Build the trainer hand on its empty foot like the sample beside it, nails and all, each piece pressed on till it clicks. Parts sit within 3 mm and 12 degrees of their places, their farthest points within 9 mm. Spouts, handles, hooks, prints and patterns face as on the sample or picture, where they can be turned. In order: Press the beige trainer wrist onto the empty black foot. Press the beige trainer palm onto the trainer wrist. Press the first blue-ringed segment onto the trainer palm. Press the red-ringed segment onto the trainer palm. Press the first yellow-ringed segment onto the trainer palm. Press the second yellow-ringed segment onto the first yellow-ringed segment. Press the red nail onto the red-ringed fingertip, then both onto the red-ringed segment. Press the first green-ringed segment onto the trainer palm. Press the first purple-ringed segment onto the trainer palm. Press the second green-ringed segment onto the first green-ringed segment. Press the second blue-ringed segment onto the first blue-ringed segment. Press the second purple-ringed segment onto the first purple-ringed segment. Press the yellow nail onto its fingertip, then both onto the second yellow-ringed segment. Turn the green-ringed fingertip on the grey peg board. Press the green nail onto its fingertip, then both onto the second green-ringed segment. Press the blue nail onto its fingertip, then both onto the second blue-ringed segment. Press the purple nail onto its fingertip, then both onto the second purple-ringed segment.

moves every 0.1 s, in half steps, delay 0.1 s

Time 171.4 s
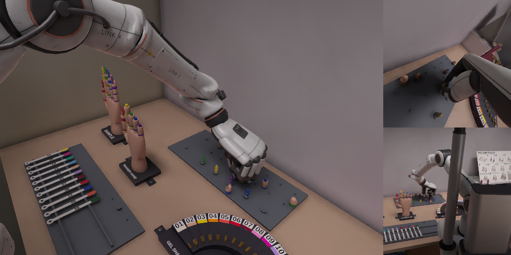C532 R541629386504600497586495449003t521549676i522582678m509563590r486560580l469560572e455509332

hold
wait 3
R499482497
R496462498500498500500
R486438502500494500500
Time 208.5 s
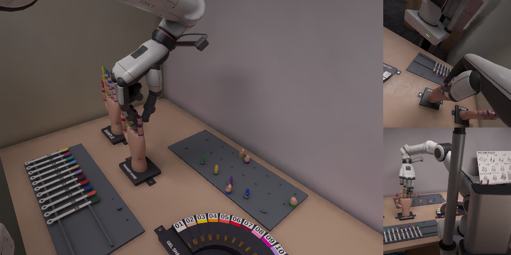C532 R467583394495600498414494449001t522551676i523582678m509564589r486561579l469559572e444497330

R498500499500522500500
R501500498500526500500
R501500498502526501500
R500498496502516501500
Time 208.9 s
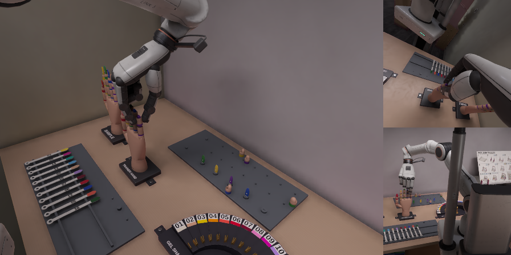C532 R467584394495600498408494461001t522551676i523582678m509564589r486561579l469559572e445496329

R497498492
R498500495501488498500
R498502499500478500500t503513496i502487495
R498502499500484500500
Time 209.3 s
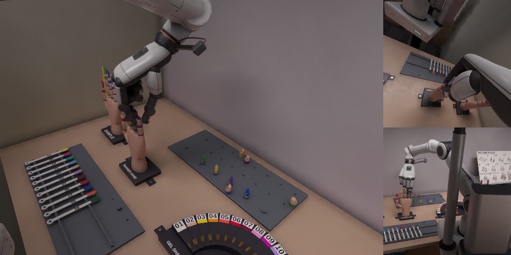C532 R467584394495600498407495464001t521551676i523582678m509564589r486561579l469559572e445494327

hold
R499498497
hold
hold
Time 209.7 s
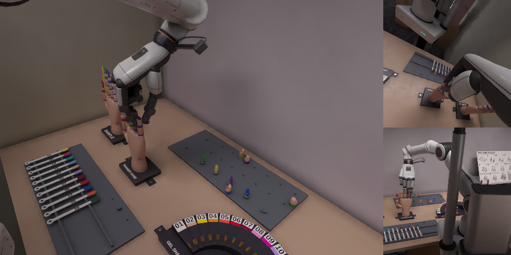C532 R467584394495600498410495458001t522551676i523582677m509564589r486561579l469559572e445496329

R499502497t502518494i503483494m500500501l501500501
R499506497t504531487i506470487m500500502r500499501l501499502
R499508497t505542480i508459479
R499514497t505542480m500500501l501500500
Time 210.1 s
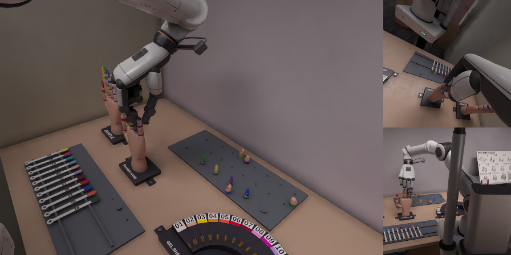C532 R467585394495600498410495458000t522551676i523582677m509564589r486561580l469559573e445496329

R499520497m500500499r500501499
R499526497i509458479l500501499
R499528497t504541480
R499530497
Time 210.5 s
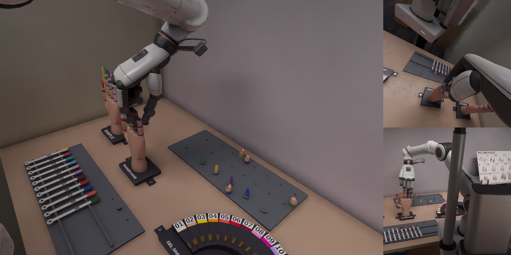C532 R467585394495600498409495458000t523553675i523582677m510563590r486561580l469559573e445496329

hold
R499530497
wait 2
R499520497
R499510497
R497504496
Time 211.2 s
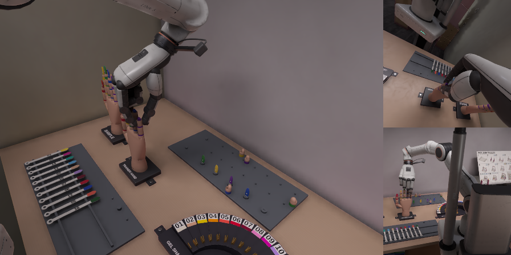C532 R467585394495600498409495458000t523553675i523582677m510563589r486561580l468559572e445497329

R497496496
R499494497
R499492497
hold
hold
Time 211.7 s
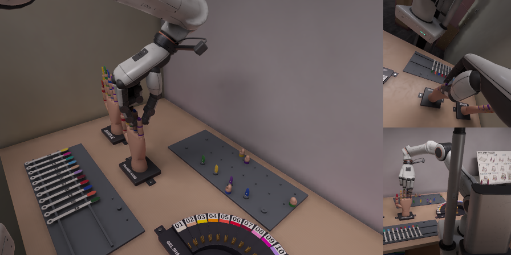C532 R467585394495600498410494458000t522552675i523581678m510563589r486561580l468559572e445496329

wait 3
Rt502522492i504478491
Rt500501500i500499500
Rt500499500i500501500
Rt500499500i500502500
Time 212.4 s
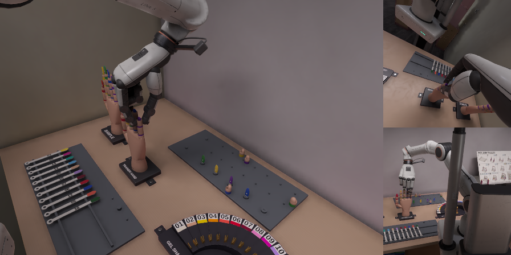C532 R467585394495600498410494458001t522551676i523582678m510563589r486561580l468559572e445496329

Rt500499499i500501499
Rt500498499i499502499
Rt500494500i499506500m500499506r500497504l501497503
Rr500498504l500498504
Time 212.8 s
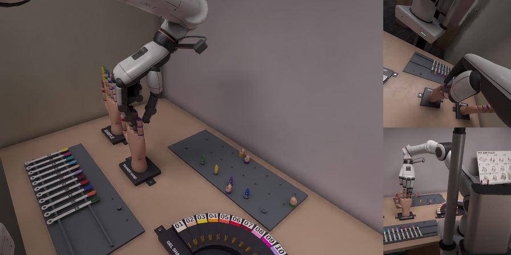C532 R467584394495600498410495458004t522548675i522584677m510563589r486561580l468559572e445496329

Rt499496501i499503501m499499511r500497509l501497508
Rr500499507l501500505
Rm499501506l501500503
Rm500500503r500500503l501500502
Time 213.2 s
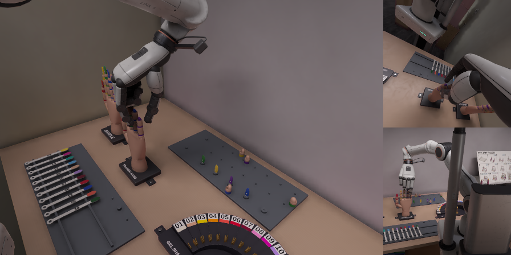C532 R467584394495600498410495458012t522543676i521590678m509562600r486558588l469556580e445496329

Rm500500503r500500503l500500502
R499488497i500498499m500500504r500499504l501499504
R499470497t501507499i502491498m499500501r500500501l501499502
R500458496t500502500i501497500m499500502r500499501l501499502
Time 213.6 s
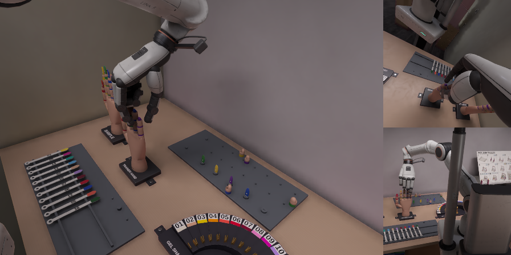C532 R467584394495600498410495458011t521543676i522589678m509562604r486558592l469556582e445496329

R502458492500498500500t500504501i501497501
R512470484500490500500t500500501i500502501l500500501
R529488472501482498500t501516496i502484495m500500498r500501498l500501499
R541506464501470498500t500502500i500499500m500501500r499500500l500500501
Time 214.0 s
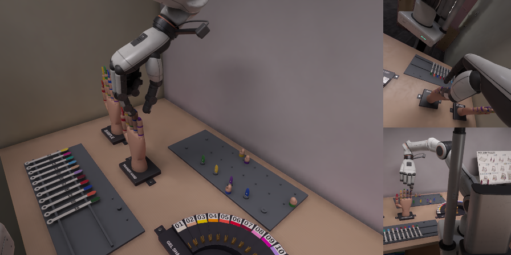C532 R469575392495600498411495455005t522547677i523585678m508562606r486557593l470555584e444494327

R551518462502456496500m500500501r500500501
R551524466503446495500i498508503m501500501l500500501
R546524473501440494500
R539522478501438494500i499501500
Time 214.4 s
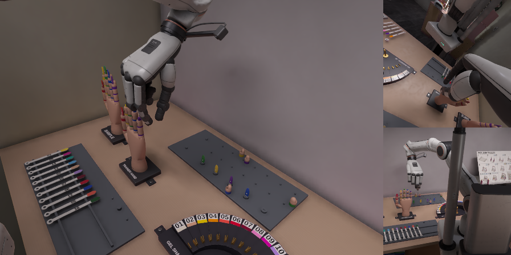C532 R479579385497600501429499430002t522550677i523583678m508562606r486557594l470555585e445494327

R534520485503436495500
R532516488502436496500
R530516492502436496500
R527518495502436496500
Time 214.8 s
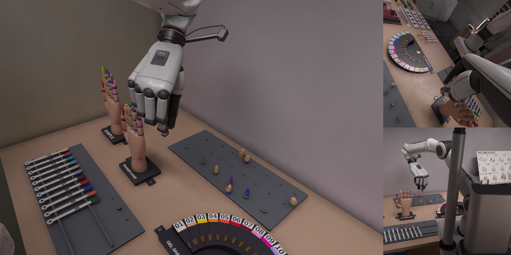C532 R488583382499600503469502405002t522549677i522583678m509562606r486557594l469556585e442493328

R527516495502438496500
R526516497501438498500
R525514498501438498500
R522514499501438498500
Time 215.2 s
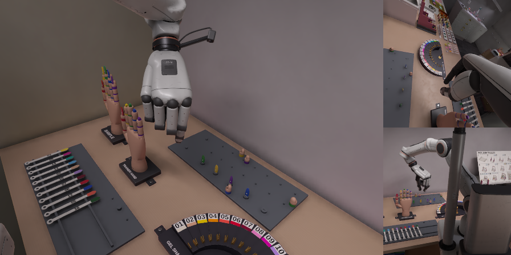C532 R494587382498600504517504401002t522549677i522583678m509562606r486557594l469556585e438488325

R522514501499438497500
R523516502499436497500
R522516504498436495500
R520514505498438495500
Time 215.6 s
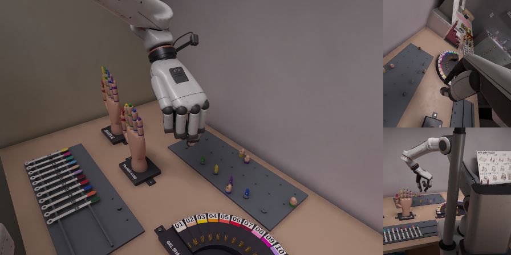C532 R500591382496600502560504420002t522549677i522583678m509562606r486557594l469556585e434482321

R519516507498438495500
R522518506499438493500
R521518508500438491500
R522518510500438491500
